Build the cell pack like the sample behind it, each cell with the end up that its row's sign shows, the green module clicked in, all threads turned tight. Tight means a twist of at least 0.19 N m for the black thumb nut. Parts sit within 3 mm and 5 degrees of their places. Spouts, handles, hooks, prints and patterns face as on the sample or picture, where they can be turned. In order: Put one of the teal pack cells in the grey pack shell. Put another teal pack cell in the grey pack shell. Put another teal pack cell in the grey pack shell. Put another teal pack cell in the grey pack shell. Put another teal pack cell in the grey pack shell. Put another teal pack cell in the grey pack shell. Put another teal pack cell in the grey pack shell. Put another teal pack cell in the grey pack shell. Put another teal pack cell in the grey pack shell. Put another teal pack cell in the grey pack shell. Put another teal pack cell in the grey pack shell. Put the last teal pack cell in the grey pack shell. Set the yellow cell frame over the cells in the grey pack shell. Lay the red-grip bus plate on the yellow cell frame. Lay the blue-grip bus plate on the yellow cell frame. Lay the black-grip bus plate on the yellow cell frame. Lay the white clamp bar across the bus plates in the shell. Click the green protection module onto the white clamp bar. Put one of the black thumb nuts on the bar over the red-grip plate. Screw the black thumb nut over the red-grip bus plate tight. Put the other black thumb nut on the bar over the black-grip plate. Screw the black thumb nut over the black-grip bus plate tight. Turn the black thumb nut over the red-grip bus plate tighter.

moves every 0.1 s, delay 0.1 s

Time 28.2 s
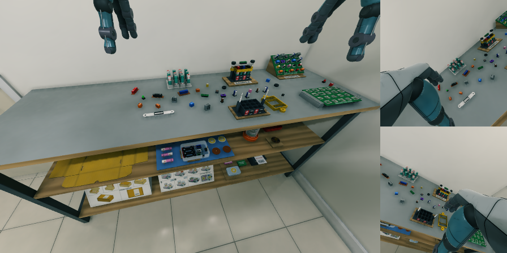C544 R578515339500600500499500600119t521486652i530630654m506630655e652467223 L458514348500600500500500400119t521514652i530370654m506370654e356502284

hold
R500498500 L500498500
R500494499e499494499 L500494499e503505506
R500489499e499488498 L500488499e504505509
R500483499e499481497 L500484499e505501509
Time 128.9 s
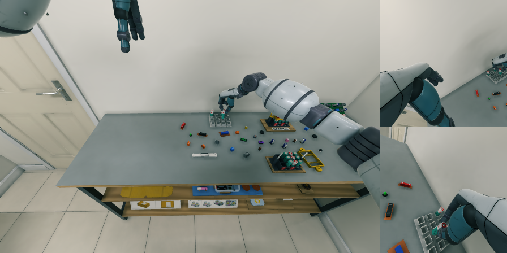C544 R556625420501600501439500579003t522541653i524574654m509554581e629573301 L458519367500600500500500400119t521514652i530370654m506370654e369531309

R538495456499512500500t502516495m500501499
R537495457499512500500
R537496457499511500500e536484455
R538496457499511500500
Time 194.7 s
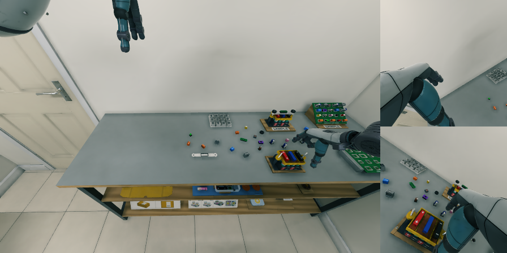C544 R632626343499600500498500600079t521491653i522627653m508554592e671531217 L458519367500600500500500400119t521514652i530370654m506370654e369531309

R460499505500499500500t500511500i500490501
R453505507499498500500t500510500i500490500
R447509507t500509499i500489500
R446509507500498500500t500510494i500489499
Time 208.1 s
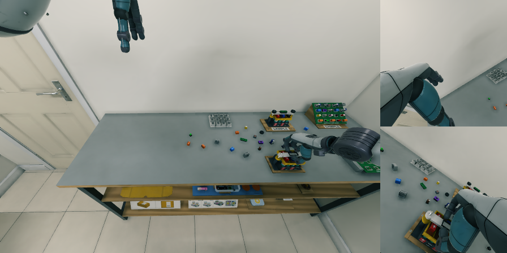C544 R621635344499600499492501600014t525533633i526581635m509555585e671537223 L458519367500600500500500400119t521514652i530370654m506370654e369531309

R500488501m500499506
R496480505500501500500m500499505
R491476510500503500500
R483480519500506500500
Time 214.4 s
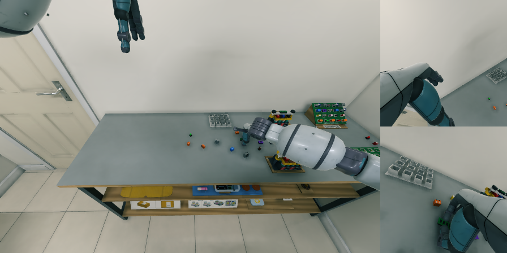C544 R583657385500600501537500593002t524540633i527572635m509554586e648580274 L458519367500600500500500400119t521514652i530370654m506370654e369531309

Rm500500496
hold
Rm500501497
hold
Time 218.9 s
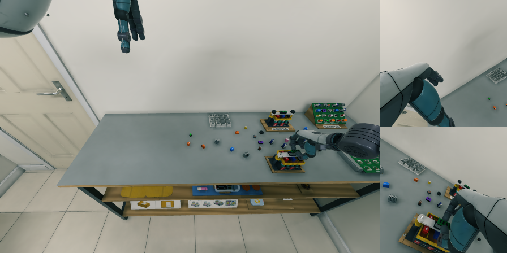C544 R625630344499600500505500600003t524540633i527572635m509555578e671534222 L458519367500600500500500400119t521514652i530370654m506370654e369531309

hold
R500502500
hold
hold
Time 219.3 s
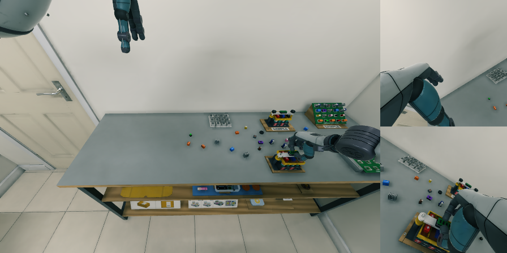C544 R625633345499600499505501600003t524540633i527572635m509555578e671535223 L458519367500600500500500400119t521514652i530370654m506370654e369531309

hold
R500501500
R500502500
R500503500
R500503500
R500500500
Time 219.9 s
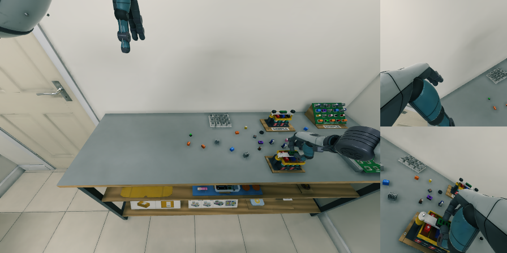C544 R625633345499600499505501600003t524540633i527572635m509555578e671535223 L458519367500600500500500400119t521514652i530370654m506370654e369531309

hold
hold
hold
hold
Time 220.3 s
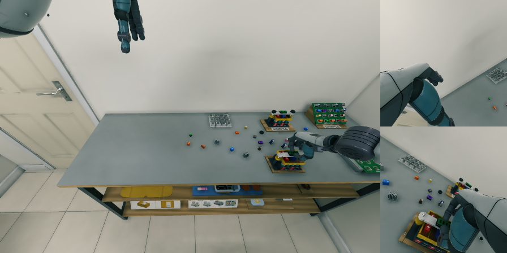C544 R625633345499600499505501600003t524540633i527572635m509555578e671535223 L458519367500600500500500400119t521514652i530370654m506370654e369531309

hold
Rt502503499
Rt501501499i500499499
Rt499500500i500501500
Rt499499500
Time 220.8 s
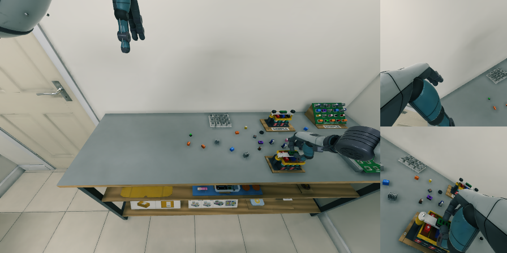C544 R625633345499600499505501600003t525540633i527572635m509555578e671535223 L458519367500600500500500400119t521514652i530370654m506370654e369531309

Ri500501500
Rt500499500i500501500
Rt501497500i500502500
Rt500493500i499508500m500499503
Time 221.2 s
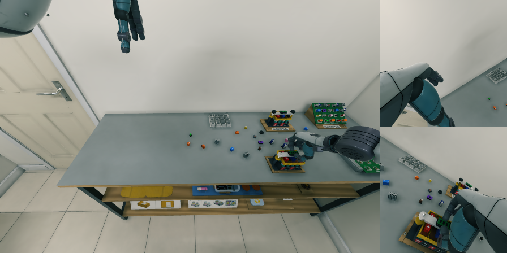C544 R625633345499600499505501600006t524539633i527574635m509555578e671535223 L458519367500600500500500400119t521514652i530370654m506370654e369531309

Rt500494500m500499507
Rt500498500m500501509
Rt500501500i499502500m500500508
R500498500t500502500m500500507
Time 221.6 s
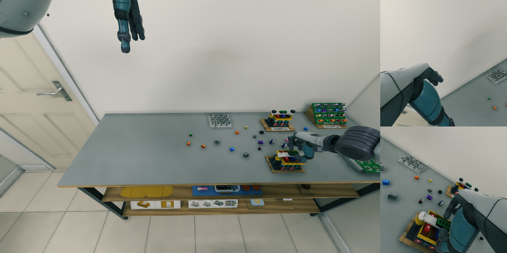C544 R625633345499600499505501600015t524533633i526581635m509555584e671535223 L458519367500600500500500400119t521514652i530370654m506370654e369531309

R500495500m500499505
R500493500m500500504
R500492500
hold
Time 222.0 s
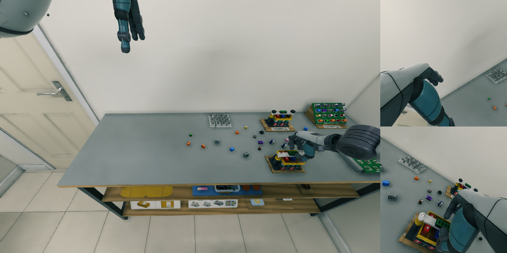C544 R625631345499600499505501600013t524535633i526581635m509554592e671535222 L458519367500600500500500400119t521514652i530370654m506370654e369531309

R500498500
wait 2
Rt500502500i500497500
Rt500505500i501495500
Ri501495500
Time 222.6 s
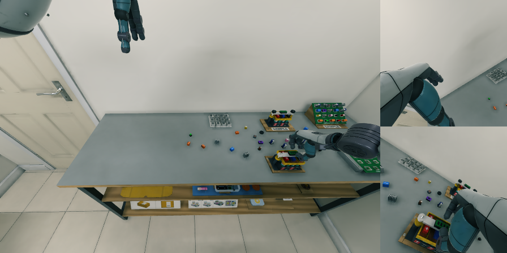C544 R625630345499600499505501600013t524535633i526581635m509555593e671534222 L458519367500600500500500400119t521514652i530370654m506370654e369531309

Ri501495500
Ri500495500
Rt500501500i500495500
Rt500502500i501495500
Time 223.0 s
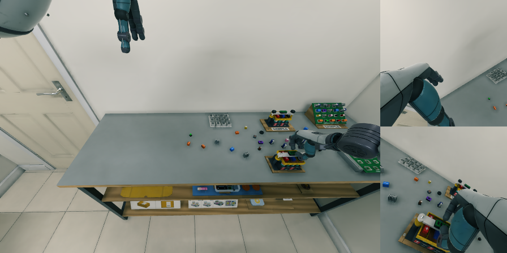C544 R625630345499600499505501600005t524540633i527575636m509555593e671534222 L458519367500600500500500400119t521514652i530370654m506370654e369531309

Rt500504500i501495500
Rt500504500i501495500
Rt500504500i500495500
Rt500504500
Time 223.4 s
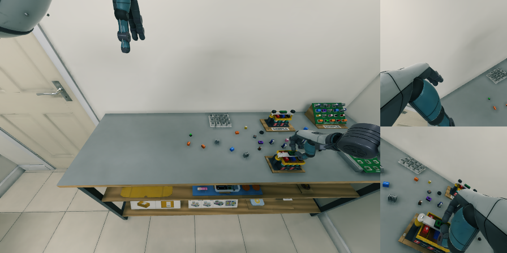C544 R625630345499600499505501600000t524543633i528569636m509555593e671534222 L458519367500600500500500400119t521514652i530370654m506370654e369531309

Rt500504500
Rt500505500
R499502499t500505500
R499503498501500499500t500501500
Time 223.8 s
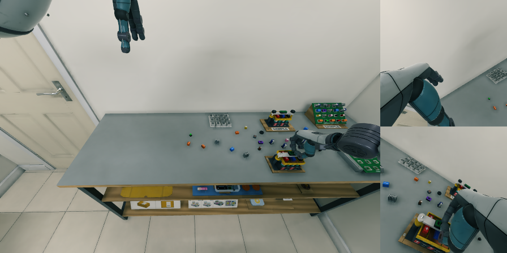C544 R625630345499600499505501600000t524547634i528566636m509555593e671534222 L458519367500600500500500400119t521514652i530370654m506370654e369531309

R500504498t500501499i500497499m500500499
R500504499t500501498m500500496
R500505500
R500506500i500498499m500500496
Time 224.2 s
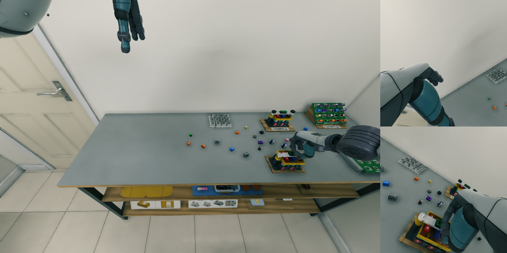C544 R625631344500600500505500600000t524548633i528565635m509555592e671534222 L458519367500600500500500400119t521514652i530370654m506370654e369531309

R500507499m500500496
R500507499t500503499i500498500
Rt501507497i501495498
Rt502510496i502492496m500500497
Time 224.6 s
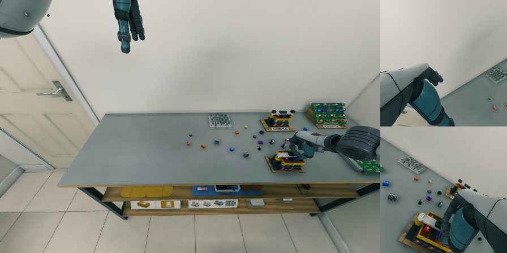C544 R625632345500600501505499600000t524548632i528564634m509555586e671535222 L458519367500600500500500400119t521514652i530370654m506370654e369531309

Rm500500496
hold
R500507499m500500496
R500508499
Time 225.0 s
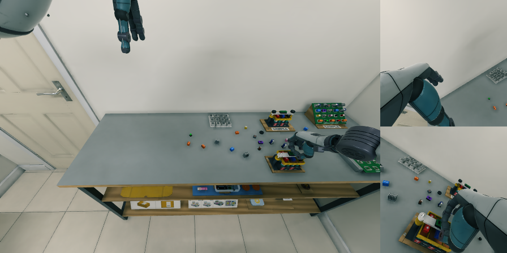C544 R625632345500600501505499600000t525550632i530563633m509555582e671535222 L458519367500600500500500400119t521514652i530370654m506370654e369531309

R500510499m500501497
R500511499
R500512499t501508497
hold
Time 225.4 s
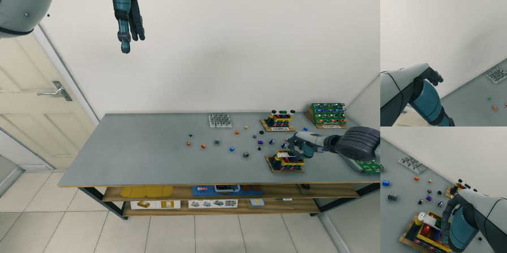C544 R625632345500600501505499600000t524550632i530563633m509556579e671535223 L458519367500600500500500400119t521514652i530370654m506370654e370531309

hold
R500507499
R500501499
R500493499
R500484499
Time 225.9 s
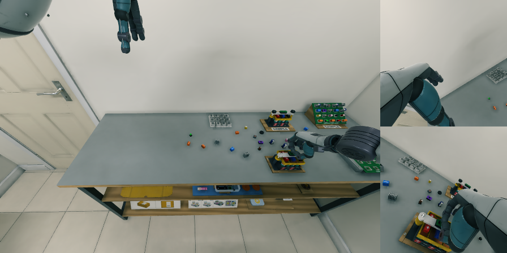C544 R624632344500600500505500600000t524550632i530563634m509556579e671535222 L458519367500600500500500400119t521514652i530370654m506370654e369531309

R500481499
R500485499
R500493500
hold
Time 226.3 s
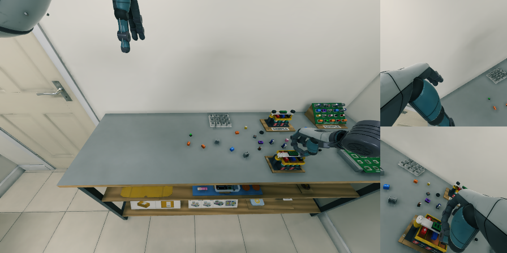C544 R624625344500600500505500600000t524550632i530563634m509556579e671532220 L458519367500600500500500400119t521514652i530370654m506370654e369531309

hold
hold
Rt501507497i499494498m500501498
Rt501501502i498501505m500500499
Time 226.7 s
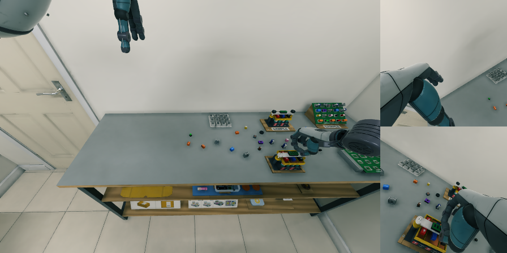C544 R624625344500600500505500600000t524550632i530563634m509556579e671532220 L458519367500600500500500400119t521514652i530370654m506370654e369531309

Rt498484515i495522518m500499503
Rt498459521i494550521m500499507
Rt497446517i495558513m500499512
Rt497455506i497541501m500501509
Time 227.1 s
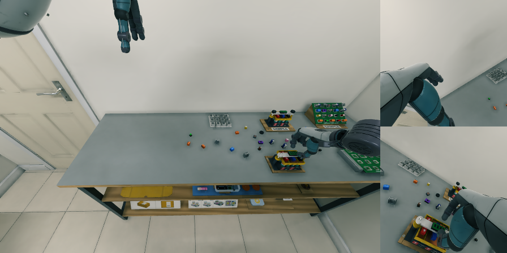C544 R624625344500600500505500600031t522525651i524598657m509555583e671532220 L458519367500600500500500400119t521514652i530370654m506370654e369531309

Rt500473498i499519496m500500507
Rt500487497i499508497m500500504
hold
Rt500497499
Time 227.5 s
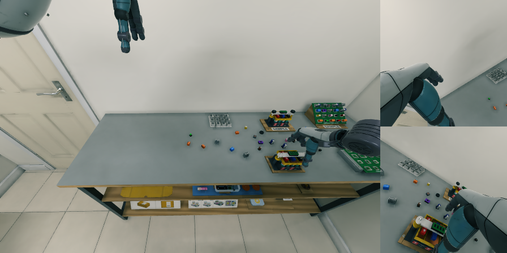C544 R624625344500600500505500600082t521488652i522625654m509555592e671532220 L458519367500600500500500400119t521514652i530370654m506370654e369531309

hold
R500499500t501501500i500498500
R500495501t501505501i500494500
R499490504t500508501i500492500
R497487514500499500500t500510501i500491499
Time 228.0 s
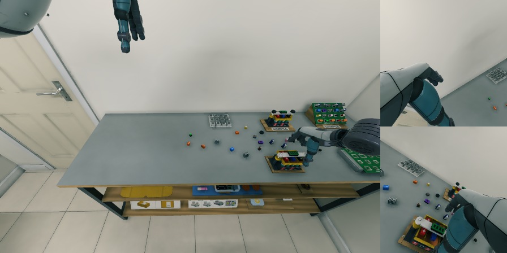C544 R624624344500600500505500600077t522489652i522619656m509555592e671532220 L458519367500600500500500400119t521514652i530370654m506370654e369531309

R495488526t500511500i500491499
R494494538499498500500t500511500i500490500
R492500547t500511500i500490500
R491504552500498500500t500511500i500489500
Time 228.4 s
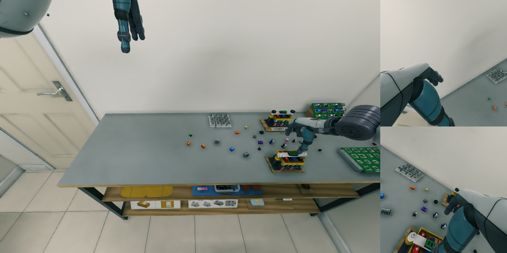C544 R622620356500600499503501600058t522502653i522608655m509555592e671538227 L458519367500600500500500400119t521514652i530370654m506370654e369531309

R491505554t500511500i500489500
R491505554501498499500t500512500i500489500e486532547
R490505553501498499500t500512500i501489500e484528546
R491508549t500511500i500495500e483525542
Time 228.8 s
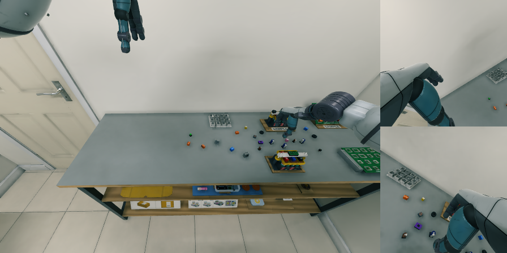C544 R619622378500600499500501600038t522516653i522594655m509555592e667553246 L458519367500600500500500400119t521514652i530370654m506370654e369531309

R492514544501499500500t500510500i500495500e482523538
R494519537501499500500t500498500i500499500
R495523529501499499500t500502500i501492499m500500499
R497529518t500499500i500498500m500500501
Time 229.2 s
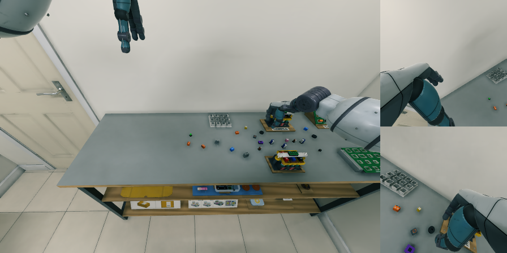C544 R616628396499600499498501600028t522524653i522589655m509555592e659563262 L458519367500600500500500400119t521514652i530370654m506370654e369531309

R499530511t500504500
R500525505501500500500t500505500
R500517502
R500508500t500504499i501495499m500500499
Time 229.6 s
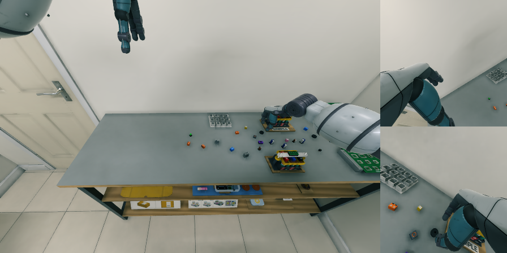C544 R615639400500600499498501600023t522527653i522587655m509555593e655569268 L458519367500600500500500400119t521514652i530370654m506370654e369531309

R500503499t499500500i500500501m499500500
Rt500502500i500498500
Rt500500501i500502501
R500501500i500501500
R501504500
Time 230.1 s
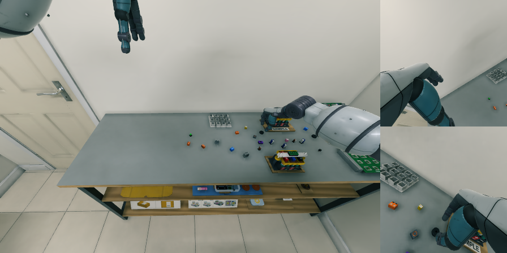C544 R615640400500600500498500600020t522530653i523585655m508555593e655570267 L458519367500600500500500400119t521514652i530370654m506370654e369531309

R501508500
R501514500
R501519500
R501520500
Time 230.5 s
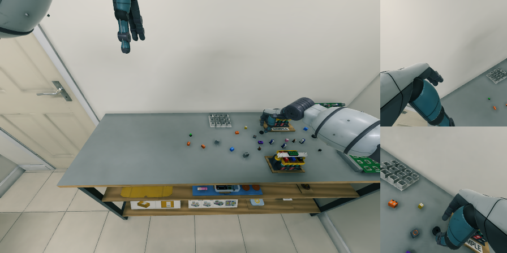C544 R615643400500600500498500600021t522529654i523587655m508555593e655571268 L458519367500600500500500400119t521514652i530370654m506370654e369531309

R501517500
R500513500
R500510500
hold
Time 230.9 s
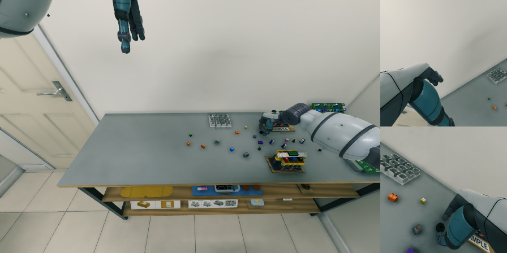C544 R616650400500600500498500600021t522529654i523587655m508555593e653574268 L458519367500600500500500400119t521514652i530370654m506370654e369531309

R500502500
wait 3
R500501500
R500502500
R500503500
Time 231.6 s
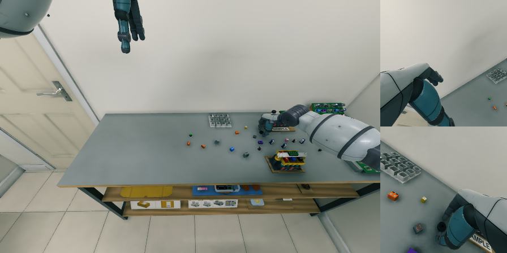C544 R616652400500600500498500600021t522529654i523587655m508555593e653575268 L458519367500600500500500400119t521514652i530370654m506370654e369531309

hold
R500500500
hold
hold
hold
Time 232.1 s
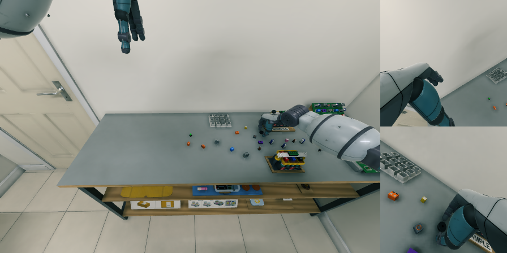C544 R616652401500600500498500600021t522529654i523586655m508555593e653575268 L458519367500600500500500400119t521514652i530370654m506370654e369531309

hold
Ri499501500
Rt500504500i500496500
Rt500508500i501494500
Ri501494500
Ri501493500
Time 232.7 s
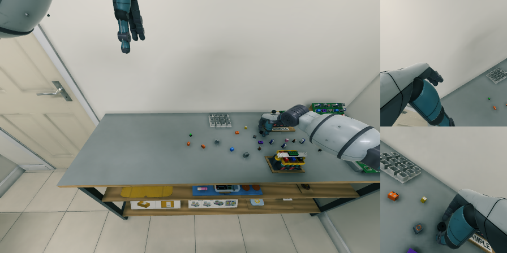C544 R616652401500600500498500600017t522532654i523584655m508555593e653575268 L458519367500600500500500400119t521514652i530370654m506370654e369531309

Rt499505500i500494500
Rt500502499i500497499
Rt500506498i500495498m501500497
Rt501507498i501493498m501499496
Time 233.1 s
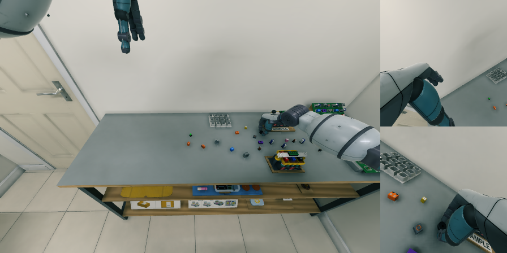C544 R616652401500600500498500600010t521537654i523580656m508555593e653575268 L458519367500600500500500400119t521514652i530370654m506370654e369531309

Ri501494498
Rt501507498i501493498m500500496
Rm500500496
Rm500500496
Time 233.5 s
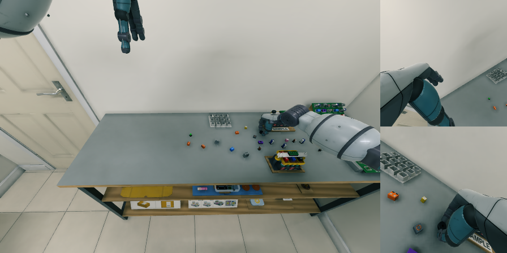C544 R616652400500600500498500600009t521537653i523579655m509554589e653575268 L458519367500600500500500400119t521514652i530370654m506370654e369531309

Ri501494499m500500496
hold
Rm500500496
R500498499
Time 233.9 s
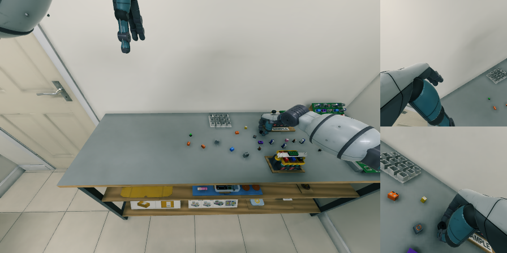C544 R616652401500600500498500600009t521537653i524579655m509554584e653575268 L458519367500600500500500400119t521514652i530370654m506370654e369531309

R500493499m500500496
R500486499
R499479497
R499477492t502507499m500501499
